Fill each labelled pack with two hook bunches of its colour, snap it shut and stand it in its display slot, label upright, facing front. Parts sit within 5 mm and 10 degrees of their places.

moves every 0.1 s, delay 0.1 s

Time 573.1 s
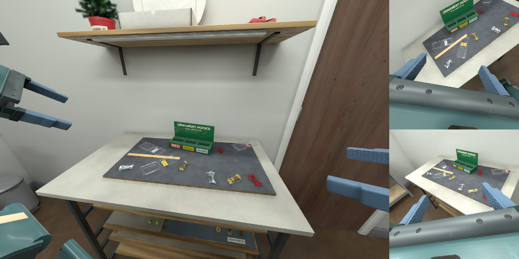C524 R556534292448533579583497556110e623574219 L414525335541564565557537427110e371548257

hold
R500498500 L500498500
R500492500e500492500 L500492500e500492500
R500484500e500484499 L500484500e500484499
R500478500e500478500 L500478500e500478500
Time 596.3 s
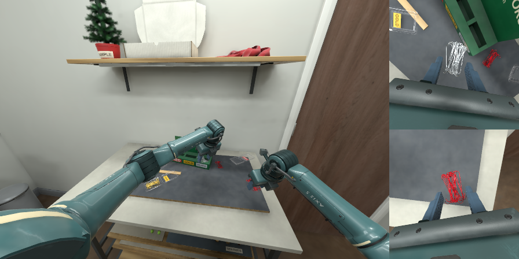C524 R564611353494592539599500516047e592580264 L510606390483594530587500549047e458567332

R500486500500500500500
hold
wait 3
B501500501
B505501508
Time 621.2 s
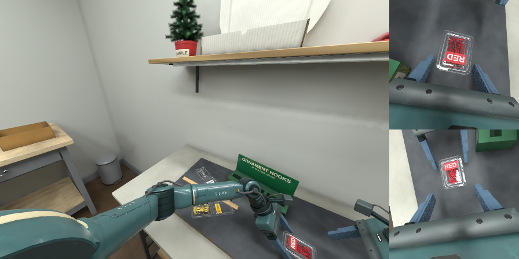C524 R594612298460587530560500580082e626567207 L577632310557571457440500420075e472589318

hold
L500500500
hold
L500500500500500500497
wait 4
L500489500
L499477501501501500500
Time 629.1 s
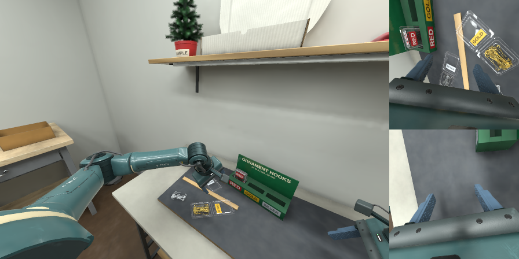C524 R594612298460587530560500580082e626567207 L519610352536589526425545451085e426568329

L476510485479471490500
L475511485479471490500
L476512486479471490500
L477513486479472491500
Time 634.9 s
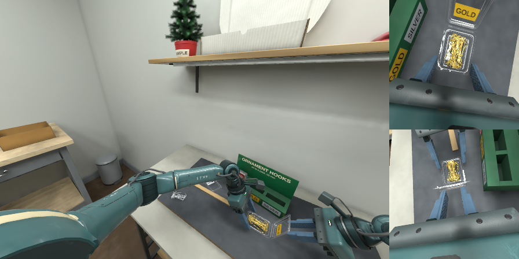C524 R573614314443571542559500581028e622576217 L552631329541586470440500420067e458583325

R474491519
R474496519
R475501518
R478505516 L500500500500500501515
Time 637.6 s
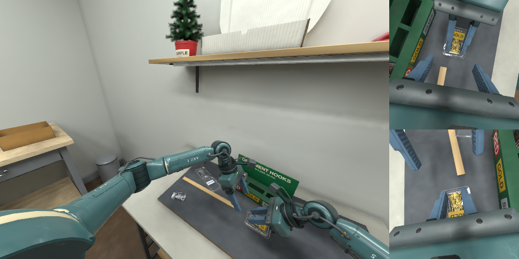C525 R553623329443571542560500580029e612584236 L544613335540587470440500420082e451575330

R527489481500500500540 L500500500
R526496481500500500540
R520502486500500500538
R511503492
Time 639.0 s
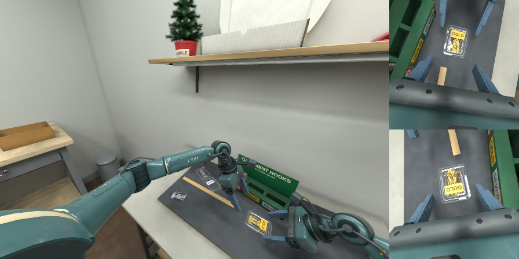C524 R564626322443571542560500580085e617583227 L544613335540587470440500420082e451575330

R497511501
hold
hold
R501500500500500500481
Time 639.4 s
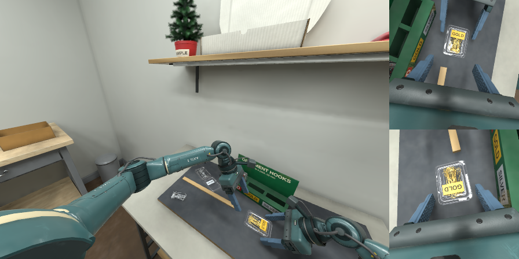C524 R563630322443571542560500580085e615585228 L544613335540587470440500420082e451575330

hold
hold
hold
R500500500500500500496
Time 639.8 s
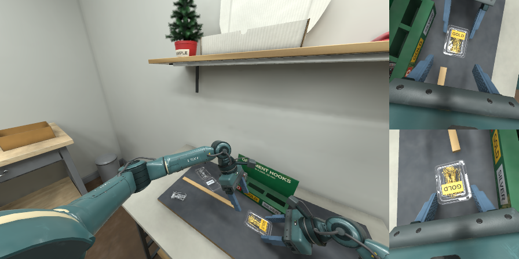C524 R563630322443571542560500580068e615585227 L544613335540587470440500420082e451575330

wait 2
R500492500
R500483500
R500475500
R499472500
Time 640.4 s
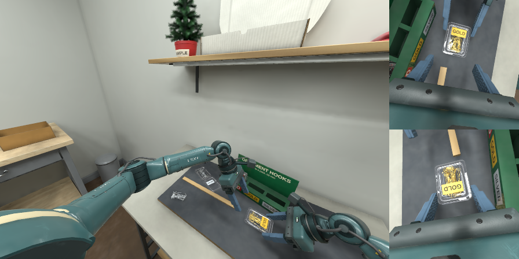C524 R563625322443571542560500580068e616584228 L544613335540587470440500420082e451575330

R500474501
R500480501
R500489500
hold
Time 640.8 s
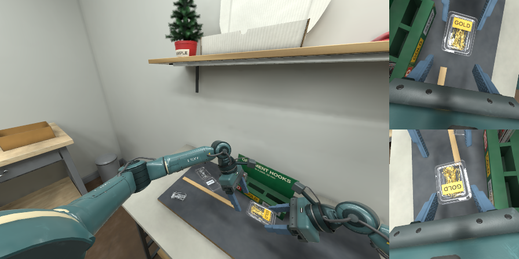C524 R563615322443571542559500580068e618579228 L544613335540587470440500420082e451575330

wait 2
B500501499
B500503498
B500507495
B500512493
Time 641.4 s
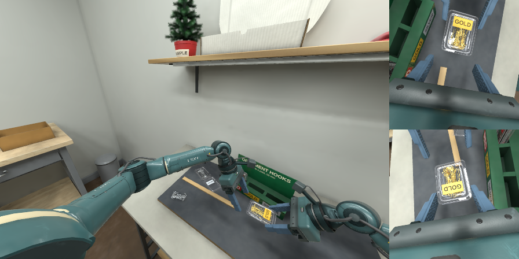C524 R563615322443571542559500580068e618579228 L544613335540587470440500420082e451575330

B500516490
B500519488
B500522486
B501526484
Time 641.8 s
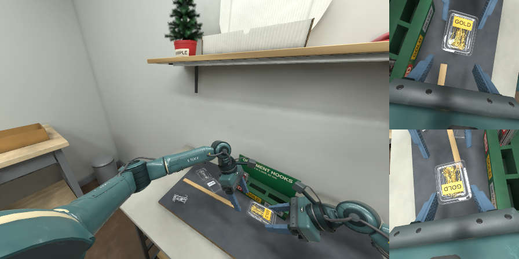C524 R563615322443571542559500580068e617579228 L544613335540587470440500420082e450575331

B501528482
B501530481
B501533479
B501535478
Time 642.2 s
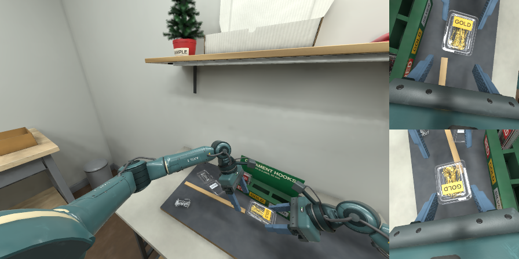C524 R563615322443571542559500580068e618579228 L544613335540587470440500420082e451575330

B501536477
B501537476
B501537476
B501538476
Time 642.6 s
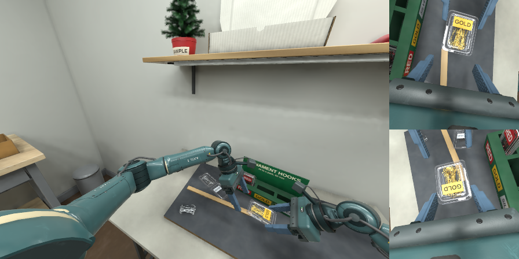C524 R563615322443571542559500580068e618579228 L544613335540587470440500420082e451575330

B501538476
B501538476
B501537477
B501534478
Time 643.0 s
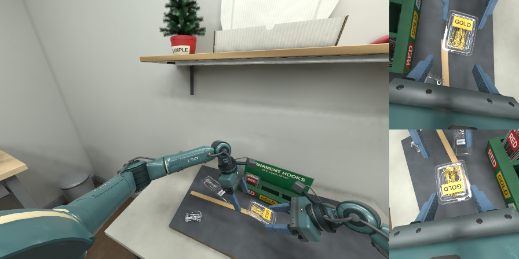C524 R563615322443571542559500580068e618579228 L544613335540587470440500420082e451575330

B501532479
B501530481
B501528483
B501526484
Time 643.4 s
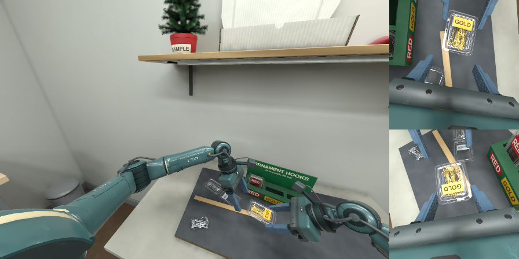C524 R563615322443571542559500580068e618579228 L544613335540587470440500420082e451575330

B501523485
B500519488
B500515490
B500511493
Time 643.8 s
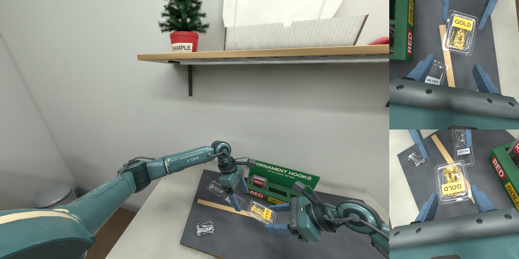C525 R563615322443571542559500580068e618579228 L544613335540587470440500420082e451575330

B500508495
hold
hold
hold
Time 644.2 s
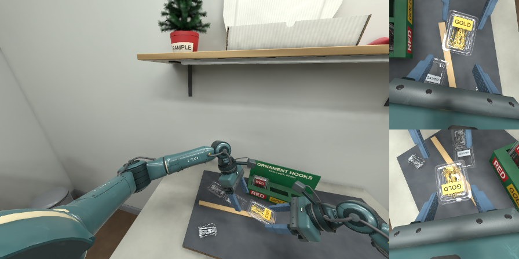C525 R563615322443571542559500580068e618579228 L544613335540587470440500420082e451575330

hold
hold
R503495503501497496500
R506488506503493491500
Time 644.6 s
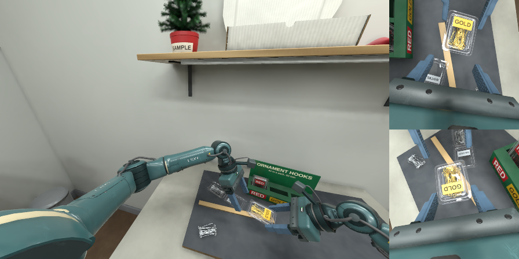C524 R563615322443571542559500580068e618579228 L544613335540587470440500420082e451575330

R510480509505488484500
R513475512506484479500
R517472516507480474500
R520472518508478471500
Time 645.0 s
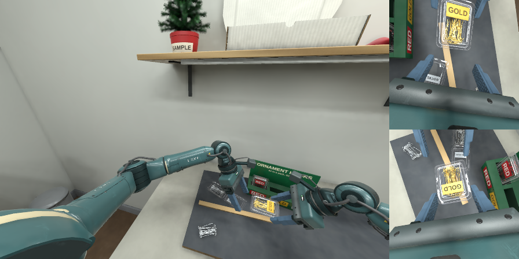C524 R567607326453580538543483589068e618573235 L544613335540587470440500420082e451575330

R520474519508477470500
R520480519508477470500
R521485520509478470500
R521489521509477470500
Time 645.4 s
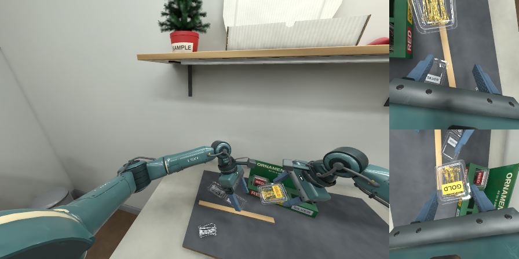C524 R575596334479591537498462593068e616562246 L544613335540587470440500420082e451575330

R521494521509477470500
R520498521509477470500
R519504521509477471500
R518508521508477471500
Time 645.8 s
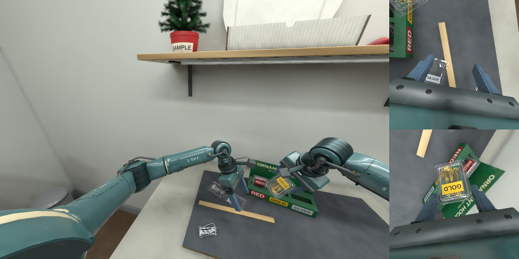C524 R584593343506588546450463578068e614556251 L544613335540587470440500420082e451575330

R516512519508479473500
R514513517507481476500
R511512513506485481500
R507508509504490488500
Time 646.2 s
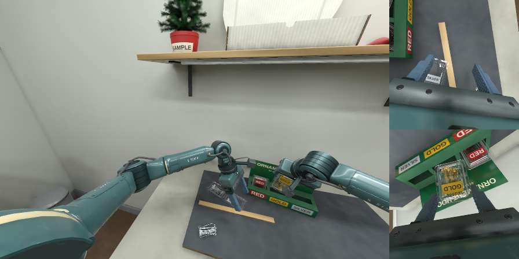C524 R592598351524576561417483553068e614556252 L544613335540587470440500420082e451575330

R503504504502495494500
R501501501
hold
hold
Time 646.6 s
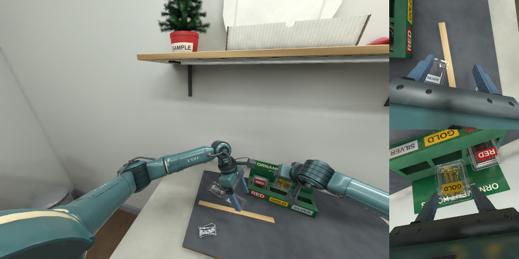C524 R594600354526570566411491545068e614557251 L544613335540587470440500420082e451575330

R500501500
R500503501500501500500
R500505502
R500506502
R500505502
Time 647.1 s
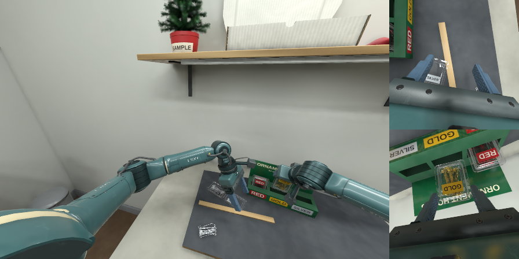C524 R594602355527570566411491545068e613558252 L544613335540587470440500420082e451575330

R500505501501501500500
R500505501
R500506500500500500500
R501505499
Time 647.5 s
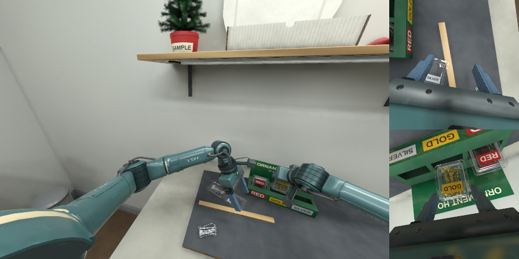C524 R594604355527570566412491546068e613559252 L544613335540587470440500420082e451575330

R502503499
R501502500499500499500
R499503501499500497500
R497504501498500496500
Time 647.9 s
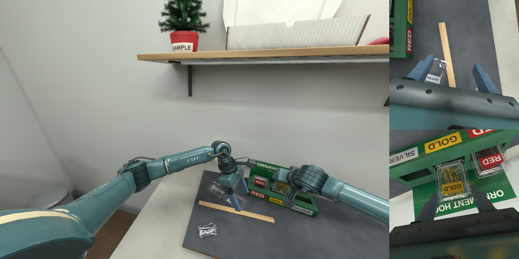C524 R594606355528570565412492546068e613560252 L544613335540587470440500420082e451575330

R497504501498500496500
R498503501498500496500
R498504501
R498505501499500499500
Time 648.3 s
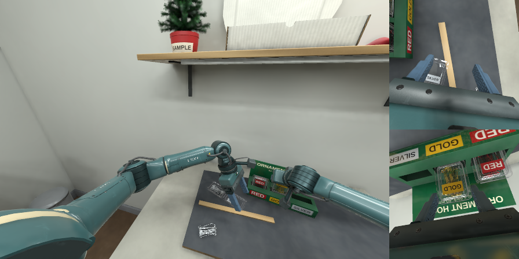C524 R593607355532570563411499546068e611560255 L544613335540587470440500420082e451575330

R500506500
R500506500
R500506500
R500506500
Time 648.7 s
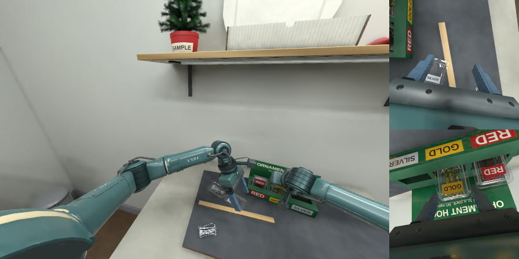C524 R593610356532571563411500546068e610561256 L544613335540587470440500420082e451575330

R500506500
R500506500
R500505500
R499505499
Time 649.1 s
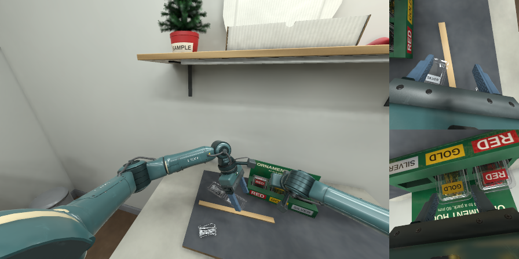C524 R593613356533571563411500546068e610562256 L544613335540587470440500420082e451575330

R499505499500500500510
R500503500500500500506
hold
hold
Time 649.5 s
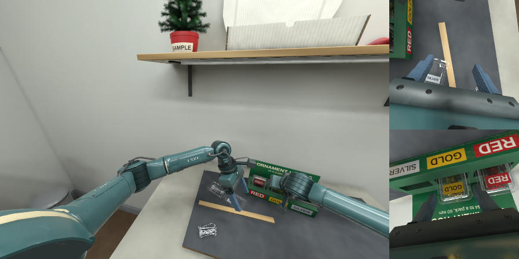C524 R593614355533571563411500546074e609563256 L544613335540587470440500420082e451575330

hold
hold
R496491493 L493500497500496501484
R492483485 L484500494501490503500
R490478480 L473500490502484505500
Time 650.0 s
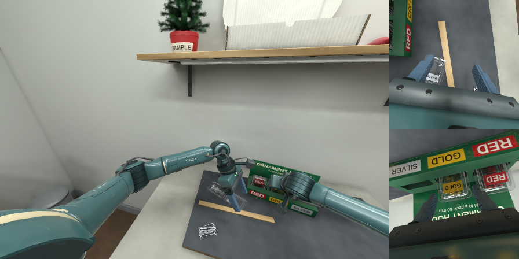C525 R591610352533571563411500546074e611561254 L541613334540588474446499416072e447575330

R490479480 L465502487502478506500
R494486488 L457507485502473507500
R498496496500500500500 L452511483502471508500
L453516483501472508500
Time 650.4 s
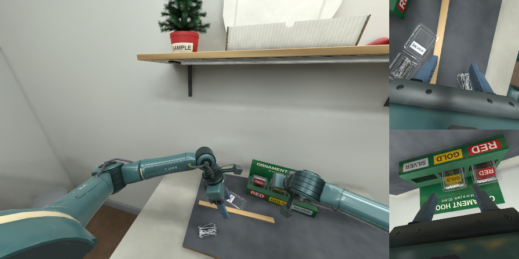C524 R588604347533570563411500546074e614558252 L525615329539592489477499403066e433575328

L459517485501475507500
L468515488501481506500
L478511492500487504500
L488506496500493502500
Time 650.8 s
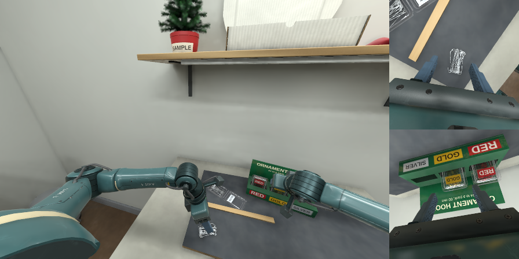C524 R588604347533570563411500546074e614558252 L509622323531595503510500400066e418576323

hold
L500501500
hold
L500502499
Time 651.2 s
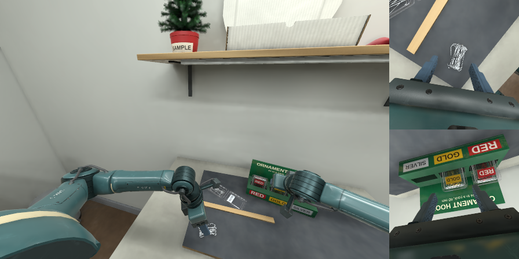C524 R588605347533570563411500546074e614559252 L507623322530595504514500401066e416576322

L500509497500501500500
L500518495
L501522496500501500500
L501521498
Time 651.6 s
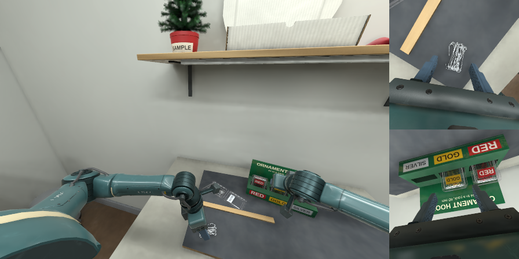C524 R588605347533570563411500546074e614559252 L507628320530595504513500401066e415577321

L501513499
hold
hold
L500500500500500500478
hold
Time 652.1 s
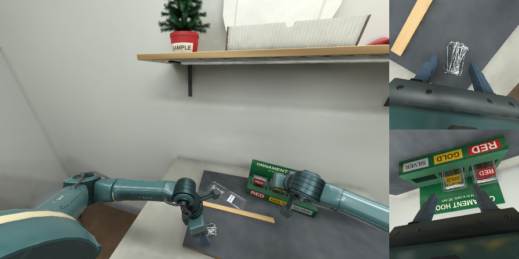C524 R588605347533570563411500546074e614558252 L507632320530595504512500401066e416580320

hold
hold
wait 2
L500499500500500500496
R501500499500501501460 L500498500
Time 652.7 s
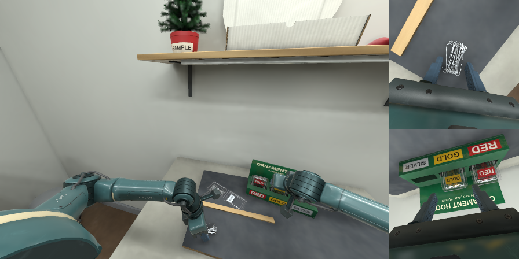C524 R588605347533570563411500546074e614559252 L507633320530595504512500401047e416580320

R504500495498503504460 L500489500
R508500490496505508460 L501479502500502500500
R514500484494509514468 L506472513500507500500
R519502477492514519500 L511472525500513501500
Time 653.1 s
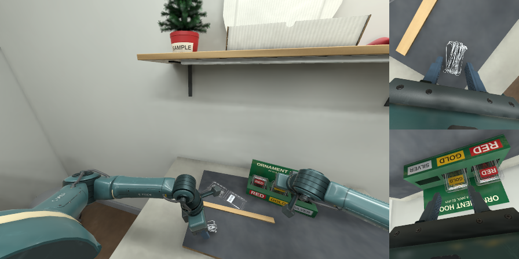C524 R590604345531574560413495550051e615558250 L507628321530595504511500401047e416578321

R523503472490517523500 L516479538500520501500
R525504468488519527500 L520487547500526500500
R526506467487519528500 L521493551500528499500
R525507467487519528500 L521498552500529499500
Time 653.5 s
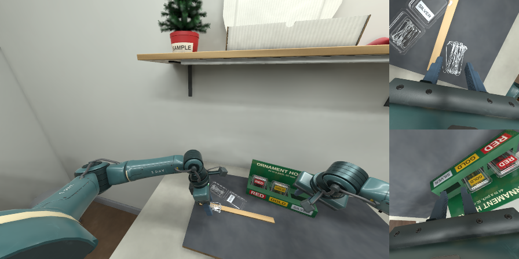C524 R599605333514589542433477571028e620557240 L514619336529596495483500401047e424573327

R525508467488520528500 L520504551500528500500
R524509468488520528500 L519508547501525500500
R524509468487519528500 L515508537501520500500
R524510468487519528500 L510508526501515500500
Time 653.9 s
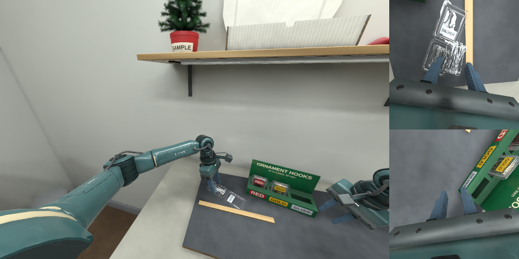C524 R610609318484595525469471590028e624559230 L523619358525595483445499417047e444570332

R524512468487520528500 L504505514501508500500
R523513470488519527500 L500502505
R521513473489518525500
R519511477490515522500
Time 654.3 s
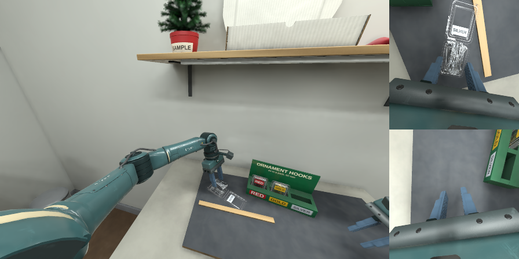C524 R621614305450585518507483598028e625563224 L526621365523595480434500425047e453569332

R514509483493511516500
R509506489495508510500
R504503494497504505500
hold
